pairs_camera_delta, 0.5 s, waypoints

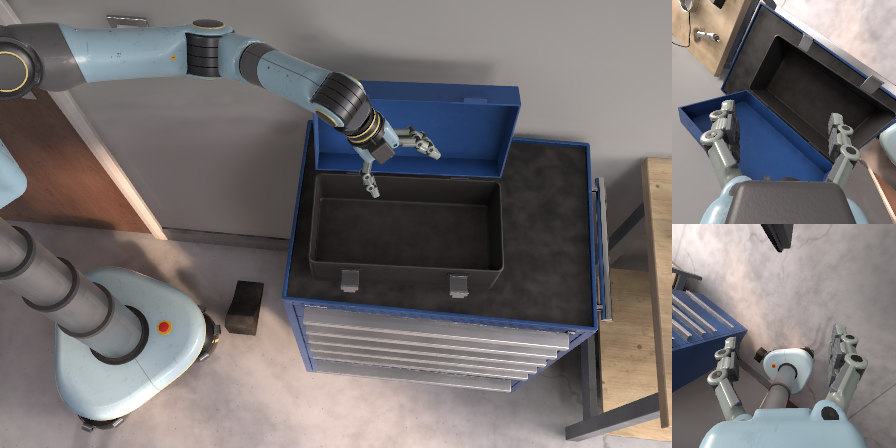R -603 532 1168, 38 53 76, -83 56 2, 104. L 124 -93 1203, 52 44 73, -78 59 21, 104. Camera 2369, -2 -39 -92

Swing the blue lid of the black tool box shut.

R: position x=+0 y=+0 z=+0 | L: position x=+47 y=-84 z=+13 rotation rx=-15.5 ry=-15.0 rz=-24.9
